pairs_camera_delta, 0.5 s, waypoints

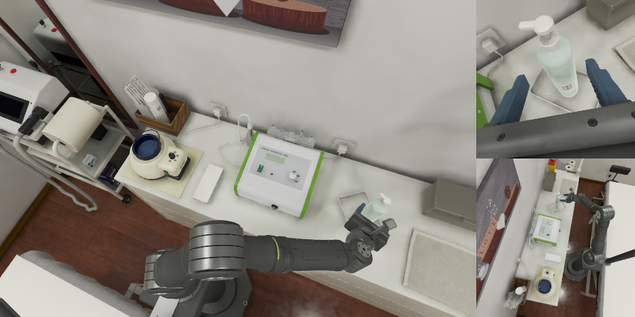R 437 184 870, 61 -32 73, 73 58 -36, 76. Camera 1114, -9 -45 -89

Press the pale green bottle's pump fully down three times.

position x=-10 y=-18 z=-48 rotation rx=+0.0 ry=+0.1 rz=+0.0 grip=-69
